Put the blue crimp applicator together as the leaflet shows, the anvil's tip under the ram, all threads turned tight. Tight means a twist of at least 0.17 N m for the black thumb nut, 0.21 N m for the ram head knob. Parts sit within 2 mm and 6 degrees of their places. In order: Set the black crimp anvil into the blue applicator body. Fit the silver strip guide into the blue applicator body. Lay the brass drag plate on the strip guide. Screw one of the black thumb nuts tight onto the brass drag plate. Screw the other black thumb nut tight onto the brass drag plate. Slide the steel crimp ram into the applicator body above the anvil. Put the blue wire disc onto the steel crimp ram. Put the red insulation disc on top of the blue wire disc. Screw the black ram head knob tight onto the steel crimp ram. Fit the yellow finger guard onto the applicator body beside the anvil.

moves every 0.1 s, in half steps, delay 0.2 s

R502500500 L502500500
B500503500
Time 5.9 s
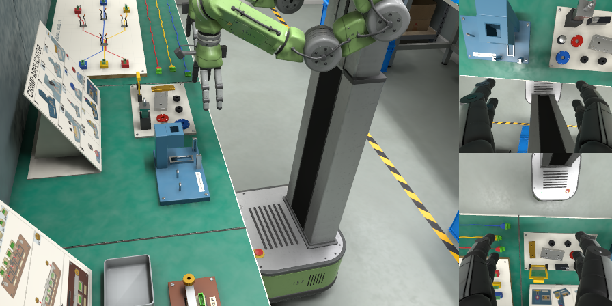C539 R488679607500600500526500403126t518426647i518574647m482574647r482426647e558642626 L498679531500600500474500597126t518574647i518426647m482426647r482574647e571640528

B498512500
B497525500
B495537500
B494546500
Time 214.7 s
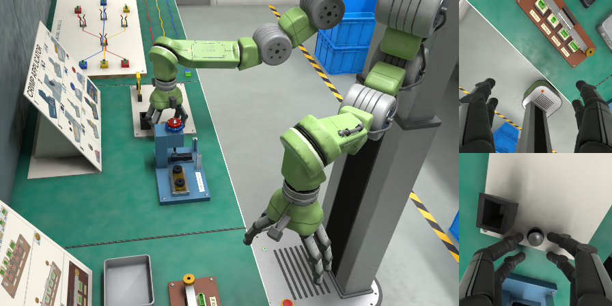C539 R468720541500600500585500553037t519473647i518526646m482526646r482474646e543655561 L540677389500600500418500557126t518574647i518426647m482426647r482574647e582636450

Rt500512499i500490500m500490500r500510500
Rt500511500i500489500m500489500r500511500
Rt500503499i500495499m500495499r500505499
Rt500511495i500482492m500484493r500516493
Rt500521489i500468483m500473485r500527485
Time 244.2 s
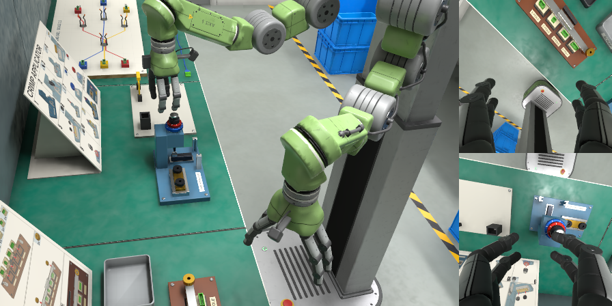C539 R469678516500600500545500411052t519466647i518534647m482534647r482466647e534640548 L540677389500600500418500557126t518574647i518426647m482426647r482574647e582636450

R472518584502406500500
R474518583502406502500
R475516579500406502500
R475514577500408500500
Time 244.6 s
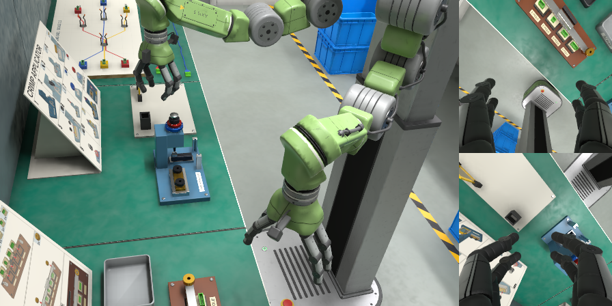C539 R463681534500600500591499458052t519466647i518534647m482534647r482466647e534638556 L540677389500600500418500557126t518574647i518426647m482426647r482574647e582636450

R477516577502408500500
R477516577502406502500
R475514579500406502500
R475512579500408502500
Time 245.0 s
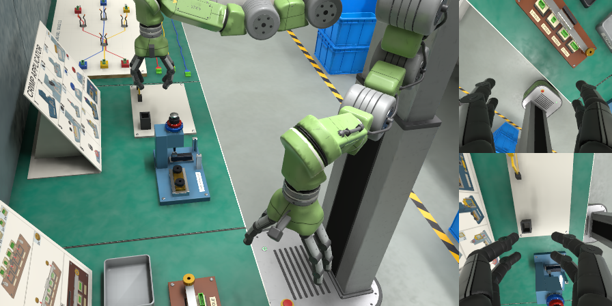C539 R458685550501600500597499523052t519466647i518534647m482534647r482466647e532636561 L540677389500600500418500557126t518574647i518426647m482426647r482574647e582636450

R476514581500406502500
R476516581502406502500
R473514586502408502500
R472514590500410502500
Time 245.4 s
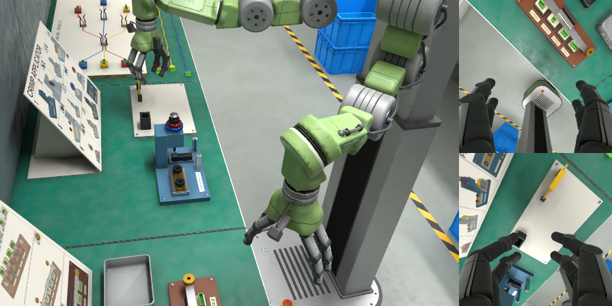C539 R452688567501600499561500579052t519466647i518534647m482534647r482466647e529633567 L540677389500600500418500557126t518574647i518426647m482426647r482574647e582636450

R475514589500416500500
R478516583502426500500e469470533 Le498502500
R483516566502446502500
R489516547500462502500
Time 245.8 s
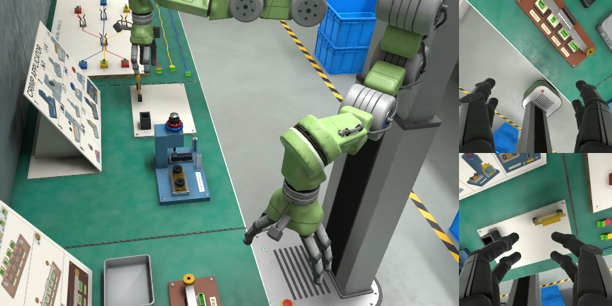C539 R447692585501600500503500600052t519466647i518534647m482534647r482466647e523629574 L540677389500600500418500557126t518574647i518426647m482426647r482574647e582636450

R495512526500480502500
hold
hold
hold
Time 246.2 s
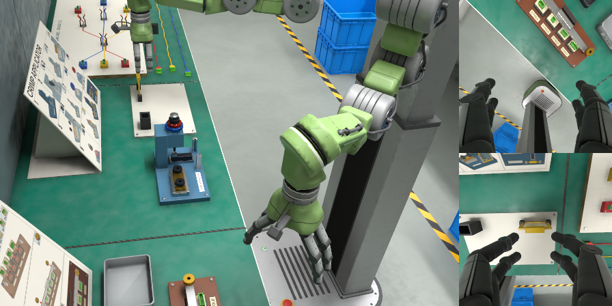C539 R444695594501600499479501598052t519466647i518534647m482534647r482466647e519626579 L540677389500600500418500557126t518574647i518426647m482426647r482574647e582637450

hold
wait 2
R502500498
hold
hold
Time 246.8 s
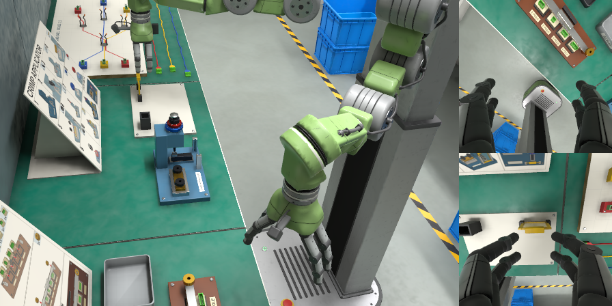C539 R444695593500600500480500598052t519466647i518534647m482534647r482466647e520626578 L540677389500600500418500557126t518574647i518426647m482426647r482574647e582637450

hold
R502508500e498514500
R502518500
R502530500
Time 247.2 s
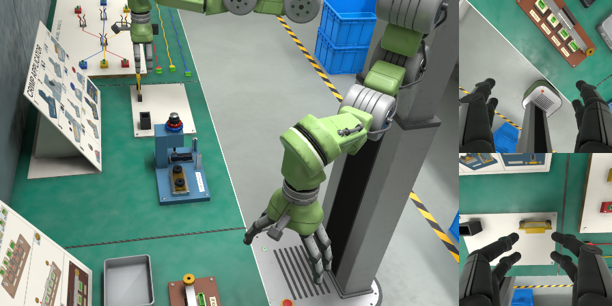C539 R444695593500600500480500598052t519466647i518534647m482534647r482466647e520626578 L540677389500600500418500557126t518574647i518426647m482426647r482574647e582637450

R502534500
R504534499
R502522498
R502512500
